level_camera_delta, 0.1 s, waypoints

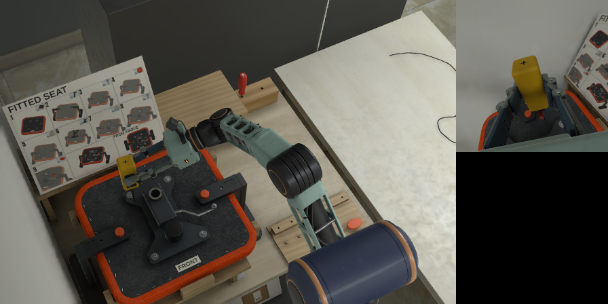R -214 1410 833, -88 35 -31, -32 1 95, 41. Base. Camera 1865, 3 84 54, 100 -3 0

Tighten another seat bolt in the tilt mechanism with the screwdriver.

R540485405500498500487 B500500500
